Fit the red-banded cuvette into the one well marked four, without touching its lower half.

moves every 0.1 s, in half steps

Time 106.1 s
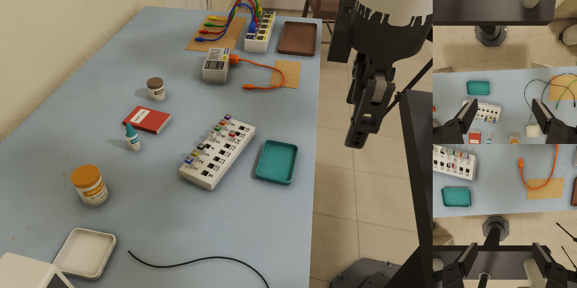C544 R565576417500600500530500595085e638484445 L543569331500600500470500405085e599481276

L500500500500500500488
L496502506500496500500
L492508512501492497476
L484514524500484496500
L477520533502476495464
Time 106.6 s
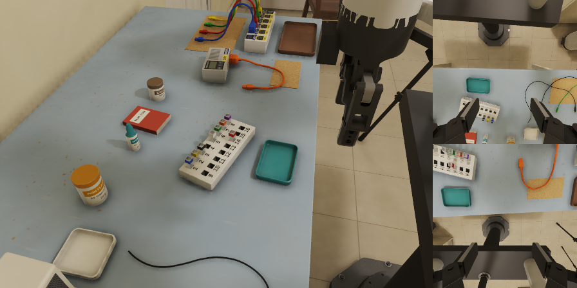C544 R565576417500600500530500595085e638484445 L541571335502600501479501402075e594482277

L470522542502472495500
L467526546502468495469
L466528550502466495500
L465528548504466494486
L465526548504468494500
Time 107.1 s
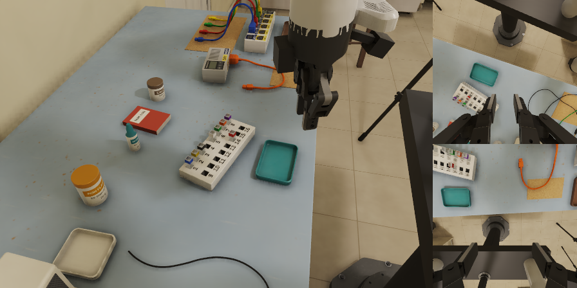C544 R565576417500600500530500595085e638484445 L531579348507600504510504401026e579487285

L465526548504466494500
L465528548503466492500
L465528548503466492500
L465528548502468495500
L466526550502468495500
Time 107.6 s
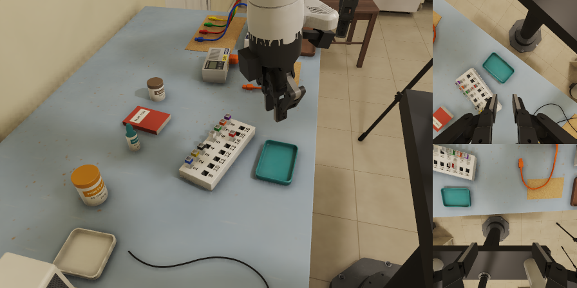C544 R565576417500600500530500595085e638484445 L522586361512599509542504409026e566495295

L465528548504466494500
L465528546504466494500
L465528548504466494500
L464532551504466494500
L464538549502466495500
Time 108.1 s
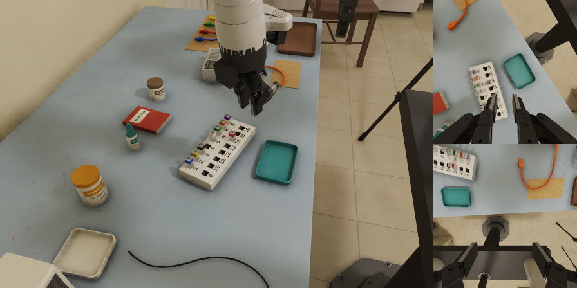C544 R565576417500600500530500595085e638484445 L512595375514598516569502428026e556505304

L465546548502468495500
L468556545505470496500
L472564539505472496500
L481560527503480497500
L489548515502490499500
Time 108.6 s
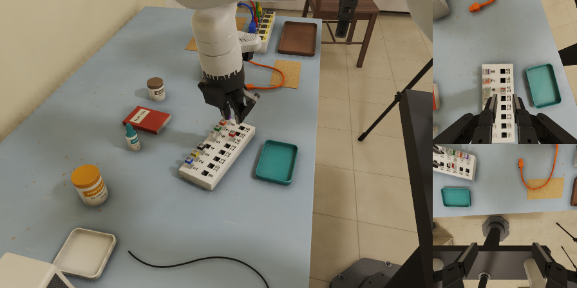C544 R565576417500600500530500595085e638484445 L505610385514597522585499447026e548516312

L494530507
L498520501
L500512500500498500500
L500506500
L500506500
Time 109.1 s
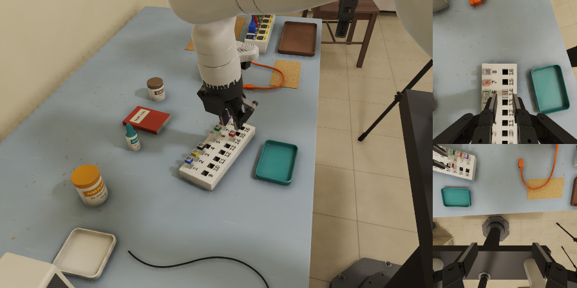C544 R565576417500600500530500595085e638484445 L505615385514597522586500448026e547517313

hold
hold
L499500498
L500512500
L500526500
L502534499
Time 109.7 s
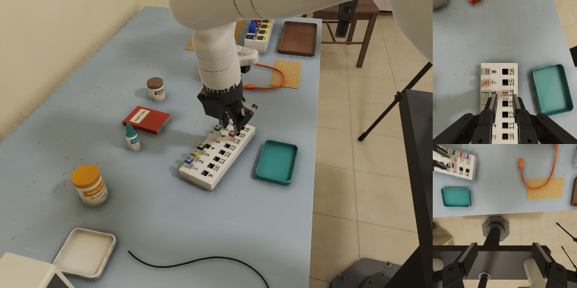C544 R565576417500600500530500595085e638484445 L505618385514597522585500448026e546518313

L500528500
L500520500
L500514500
L500506500
L500500500
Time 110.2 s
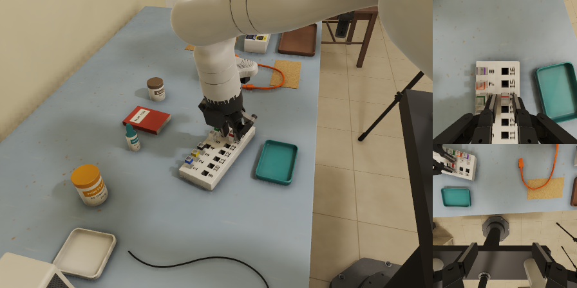C544 R565576417500600500530500595085e638484445 L505623385514597522585500448026e545520314

L500500500500500500483
hold
hold
hold
hold
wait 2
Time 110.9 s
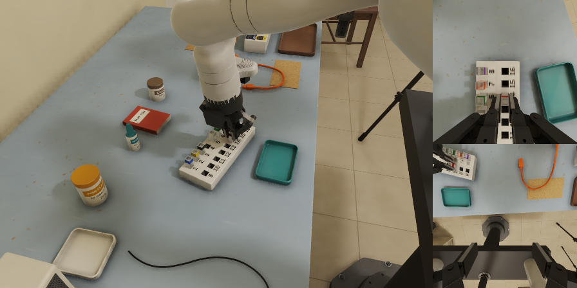C544 R565576417500600500530500595085e638484445 L505623385514597522585500448012e545520314

L500500500500500500496
hold
hold
L500488500
L500474500
